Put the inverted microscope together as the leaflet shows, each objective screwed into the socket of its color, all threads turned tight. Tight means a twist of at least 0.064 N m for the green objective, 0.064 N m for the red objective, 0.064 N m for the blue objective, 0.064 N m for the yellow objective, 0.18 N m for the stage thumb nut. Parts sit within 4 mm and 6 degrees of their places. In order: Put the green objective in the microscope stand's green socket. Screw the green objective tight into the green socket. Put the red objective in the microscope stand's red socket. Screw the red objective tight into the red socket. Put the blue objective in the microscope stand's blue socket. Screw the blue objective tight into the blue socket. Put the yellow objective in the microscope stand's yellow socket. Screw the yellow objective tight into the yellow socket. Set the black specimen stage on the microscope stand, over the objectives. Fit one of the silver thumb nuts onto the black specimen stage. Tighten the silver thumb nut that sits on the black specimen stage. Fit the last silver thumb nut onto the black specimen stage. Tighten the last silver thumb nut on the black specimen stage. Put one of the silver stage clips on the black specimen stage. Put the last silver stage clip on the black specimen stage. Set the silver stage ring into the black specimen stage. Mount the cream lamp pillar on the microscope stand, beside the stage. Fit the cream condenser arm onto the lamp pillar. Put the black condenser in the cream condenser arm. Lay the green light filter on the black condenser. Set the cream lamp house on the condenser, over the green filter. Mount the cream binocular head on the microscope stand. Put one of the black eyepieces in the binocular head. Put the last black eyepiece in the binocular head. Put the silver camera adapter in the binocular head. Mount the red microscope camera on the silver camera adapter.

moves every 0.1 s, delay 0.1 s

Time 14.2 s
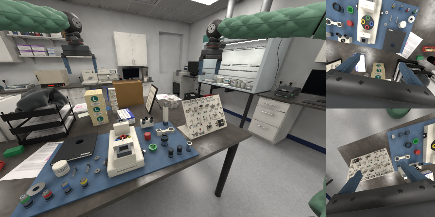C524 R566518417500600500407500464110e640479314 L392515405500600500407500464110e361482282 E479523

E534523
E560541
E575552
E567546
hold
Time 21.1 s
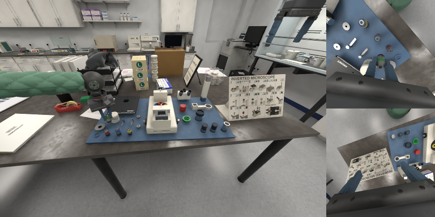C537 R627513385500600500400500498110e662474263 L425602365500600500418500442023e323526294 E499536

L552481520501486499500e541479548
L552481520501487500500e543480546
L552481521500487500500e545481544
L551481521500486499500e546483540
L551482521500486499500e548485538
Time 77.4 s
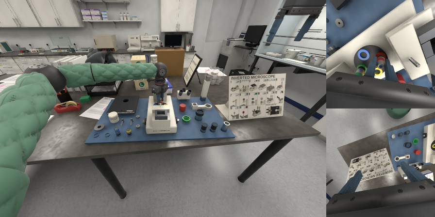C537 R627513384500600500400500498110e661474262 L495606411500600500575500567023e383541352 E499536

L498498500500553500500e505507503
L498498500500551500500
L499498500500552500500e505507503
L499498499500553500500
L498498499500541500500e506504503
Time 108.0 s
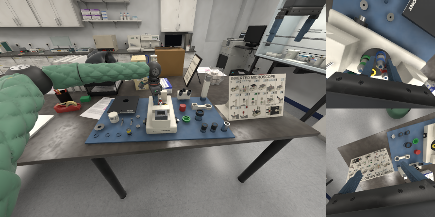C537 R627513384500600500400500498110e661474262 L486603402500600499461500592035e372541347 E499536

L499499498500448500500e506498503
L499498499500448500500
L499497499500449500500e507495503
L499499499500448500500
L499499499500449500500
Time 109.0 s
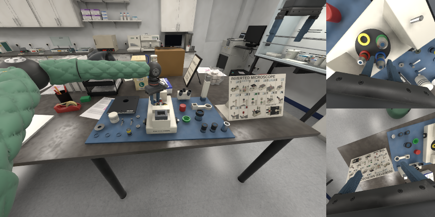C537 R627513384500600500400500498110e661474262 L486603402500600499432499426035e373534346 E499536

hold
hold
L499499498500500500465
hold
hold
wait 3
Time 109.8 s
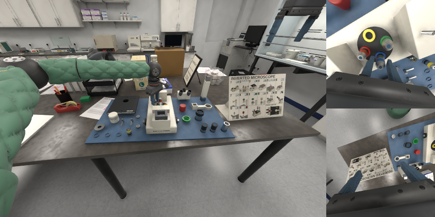C537 R627513384500600500400500498110e661474262 L486603402500600500440499420035e373534346 E499536

hold
L499498499
L499498499500504500500
L499498499500522499500e504505503
L499498499500541499500
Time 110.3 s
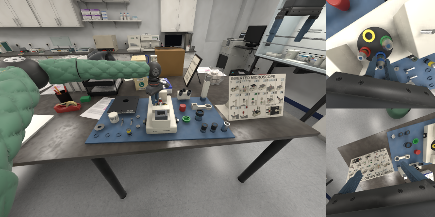C537 R627513384500600500400500498110e661474262 L486603402500600500435500424023e373534346 E499536

L499498499500549500500
L499498499500551499500e504510504
L499498499500553499500
L499498499500552500500e505508504
L499498499500552500500
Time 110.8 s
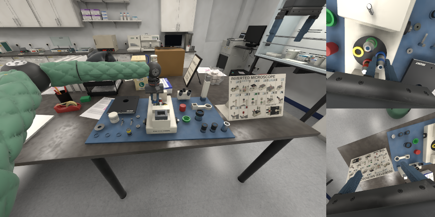C537 R627513384500600500400500498110e661474262 L486603402500600500401500514023e372537346 E499536

L500498499500552499500e505508504
L500498499500552499500
L500498499500551500500
L500498499500553500500e505509504
L500498499499552499500
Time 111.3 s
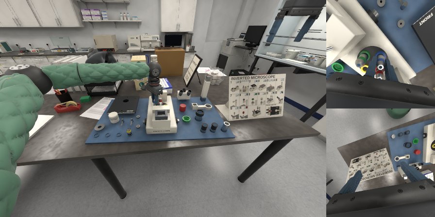C537 R627513384500600500400500498110e662474262 L486603402500600500447500585023e372540347 E499536

L500498499499552499500e504507503
L500498499500551499500
L500498499500552499500e506507504
L500498499500553499500
L500498498500552499500e504507503
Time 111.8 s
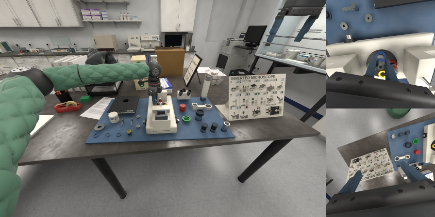C537 R627513384500600500400500498110e662474262 L486603402500600500540500592023e372542347 E499536

L500498498499551499500
L500498498499553499500e504508503
L500498498499552499500
L500498498500552499500e505505503
L500498498500552499500
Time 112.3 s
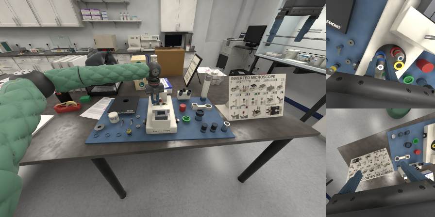C537 R627513384500600500400500498110e662474262 L486603402500600500599500512023e372545347 E499536

L499498499500553500500
L499498499500549500500e506506504
L500499499500532499500
L500499499
L500499499500503500500
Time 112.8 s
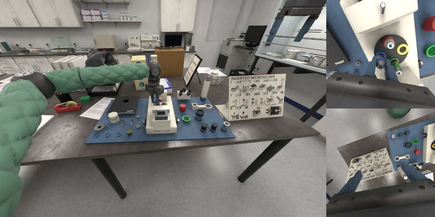C537 R627513384500600500400500498110e661474262 L486603402500600499586500449023e372546347 E499536

hold
hold
L499499499500501500512
hold
hold
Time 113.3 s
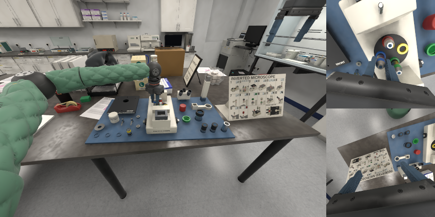C537 R627513384500600500400500498110e662474262 L486603402499600499585500448035e372546347 E499536

hold
L499497498
L499494498
L499490499
L499484499500499499500
L498478497500497499507
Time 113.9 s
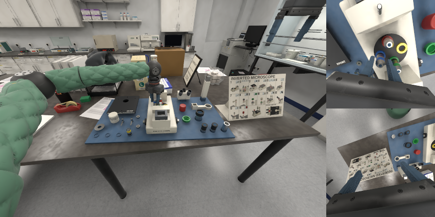C537 R627513384500600500400500498110e661474262 L486600402500600499585500447035e372545347 E499536

L494477493501490500500e499488498
L489481487500482501500
L483490479500470500500
L478501473500460500500
L474510469500453500500e475502484
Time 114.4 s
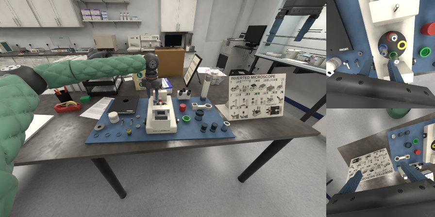C537 R627513384500600500400500498110e661474262 L481592395500600500598500480042e364541342 E499536

L473514467500450500500
L473515466500448500500
L474516466500448500500e475506481
L474516467499449500500e475505480
L473516466499449500500e476506479
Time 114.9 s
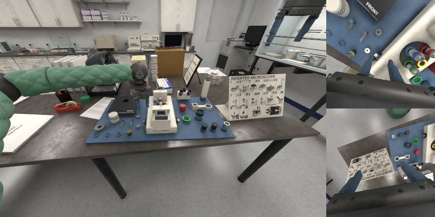C537 R627513384500600500400500498110e662474262 L467601379500600501574500567042e348542330 E499536

L473516467500449500500
L473516467500450500500
L475515469499452500500
L478513473499458500500e483505481
L483510479500468500500e487504485
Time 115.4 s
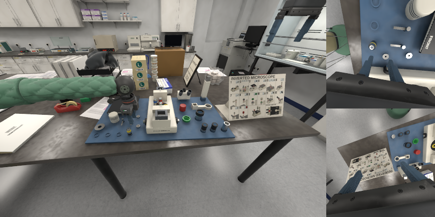C537 R627513384500600500400500498110e662474263 L454610362500600500492500600042e335546317 E499536

L489505485500479500500e491505490
L494502492500489500500e498505497
L497500497e500502500
hold
hold
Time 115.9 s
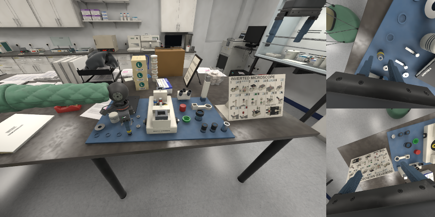C537 R627513385500600500400500498110e662474263 L450613357500600501466499594042e332547313 E499536

L500501499
L500505499
L499511499
L499514499
L499517499
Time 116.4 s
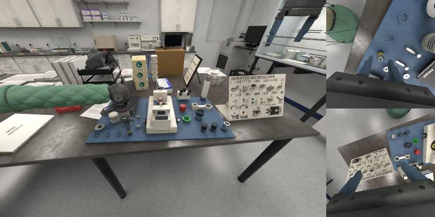C537 R627513384500600500400500498110e662474263 L450616357500600500466500594042e332549314 E499536

L499517499
L499513498
L499508498500500500460
L500503499500500500460
L500500499500500500460
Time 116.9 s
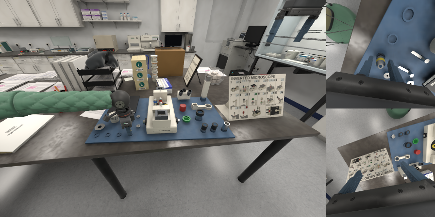C537 R627513384500600500400500498110e662474263 L450623357500600500466500594042e332552314 E499536

L499499499500500500476
L499498499
L499495499
L499490499500499500500
L502481501500495500500e503490504
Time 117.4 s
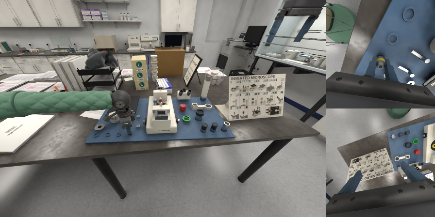C537 R627513384500600500400500498110e662474263 L450621357500600500465500594023e332552314 E499536

L506472505500490500500e509485509
L515464512500481500500
L523459519500471500500
L530456525500461500500
L534456529500454500500e534475532
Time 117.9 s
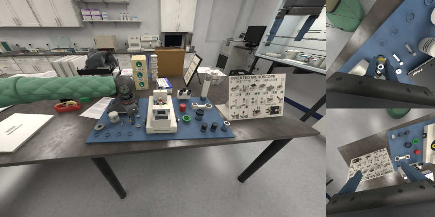C537 R627512385500600500400500498110e662474263 L459603365500600500430500571023e341541323 E499536

L536456531500452500500e538473532
L536458530501452500500e540474530
L537465531501450500500e541479529
L537473532501449499500e542480527
L537487532501449499500e545486527
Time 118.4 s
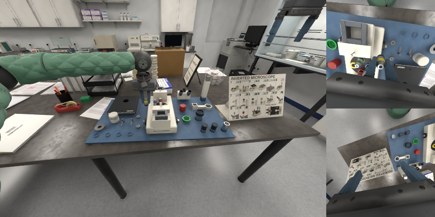C537 R627513384500600500400500498110e661474262 L477585380499600499400499498023e357530335 E499536

L539497533501447500500e547489527
L537510532500449500500e546498526
L535518530501452499500e543504524
L529528525501459500500e539511522
L523532519501467500500e531515518
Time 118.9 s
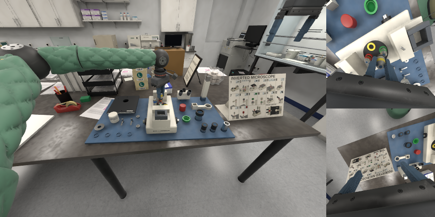C537 R627513384500600500400500498110e661474262 L499591399500600499448499415023e383525349 E499536

L515530512501478499500e524516514
L508523507501487499500
L502512502501494500500
hold
hold
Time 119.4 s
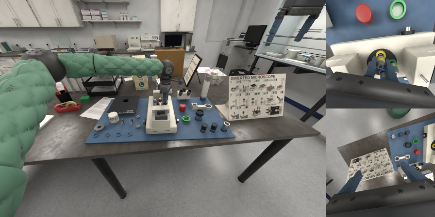C537 R626513384500600500400500498110e661474262 L504601403500600500470500405023e388529352 E499536

hold
L499499499
L498500499
L498502499
L498504499
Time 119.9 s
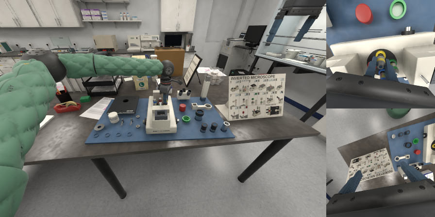C537 R627513384500600500400500498110e661474262 L504602403500600500469500405023e388529352 E499536

L499505499
L499505499
L499504499
L499502499500504499500
L499501499500524499500
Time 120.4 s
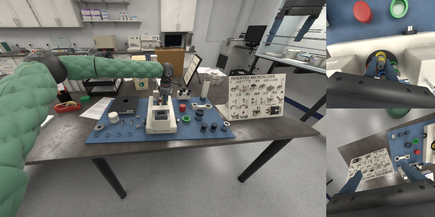C537 R627513384500600500400500498110e661474262 L504605403500600500469500405023e388531353 E499536

L499501499500544500500e505511504
L499501499500554500500
L499501499500557500500e503511503
L499501499500557500500
L499501499500556500500e503511503
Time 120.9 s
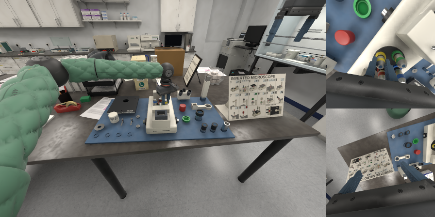C537 R627513384500600500400500498110e661474262 L504604403500600500405500470023e388535353 E499536

L499501499500557500500
L498501499500558500500e503512503
L498501499500557500500
L498500499500556500500e504511503
L498500499500557500500
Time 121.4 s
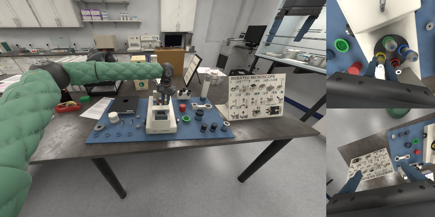C537 R627513384500600500400500498110e661474262 L504604403500600500427500568023e387539354 E499536

L498500499500556500500e504510503
L498500499500557500500
L498500499500557500500e505508503
L498500499500556500500
L498500499500555500500e505509503
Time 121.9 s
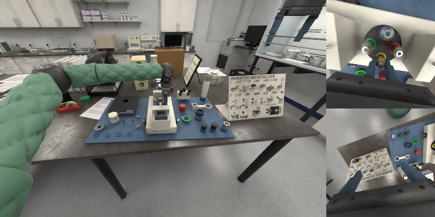C537 R627513384500600500400500498110e661474262 L504605403500600500522500598023e387542354 E499536

L498500499500556500500
L498500499500556500500e506506503
L498500499500556500500
L498500499500557500500e506507503
L498500499500557500500
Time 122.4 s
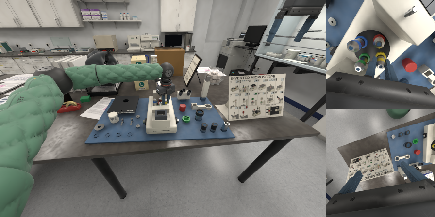C537 R627513384500600500400500498110e661474262 L504604403500600500595500530023e387544354 E499536

L498500499500556500500e506507503
L498500499500557500500
L499500499500553500500e506506503
L499500499500533500500
hold
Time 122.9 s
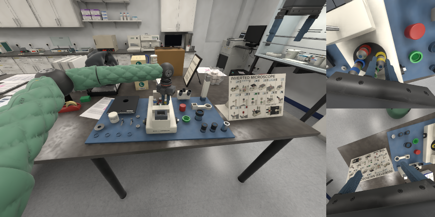C537 R626513384500600500400500498110e661474262 L504605403500600500584500446023e387546354 E499536

hold
hold
L499500499500500500512
hold
hold
hold
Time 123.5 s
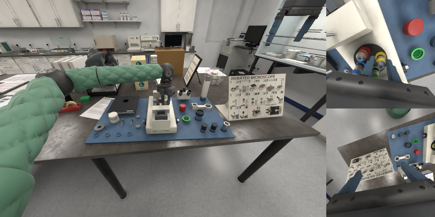C537 R627513384500600500400500498110e661474262 L504605403500600500582500442035e387546354 E499536

L499498499500496500500
L498498499500477500500
L499498499500456500500e505500502
L499499499501445500500
L499498499501445500500e505500502
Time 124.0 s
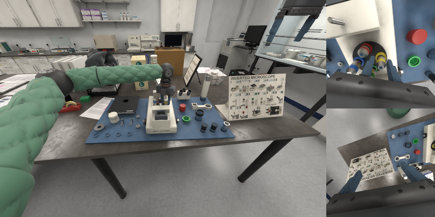C537 R627513384500600500400500498110e661474262 L504605403500600500598500483035e387545354 E499536

L499499498500444500500
L499498499500444500500e505500502
L499499499500445500500e506496502
L499498499500444500500
L499499499500444500500
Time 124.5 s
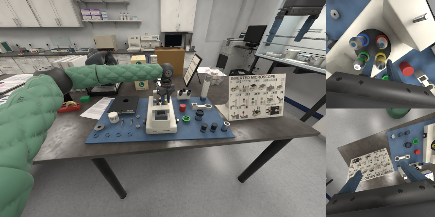C537 R627513384500600500400500498110e661474262 L504605403500600500565500576035e387543354 E499536

L499499499500443500500e505499502
L499499499500444500500
L499498499500445500500e506497502
L499498498500444500500
L499498499500443500500e506497502
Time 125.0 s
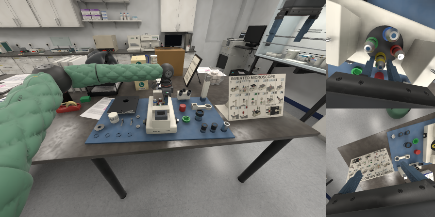C537 R627513384500600500400500498110e661474262 L504605403500600500477500597035e387541354 E499536

L499499499500444500500
L499498499500444500500e506497502
L499498498500444500500
L499498499500444500500e506497502
L499499499500444500500
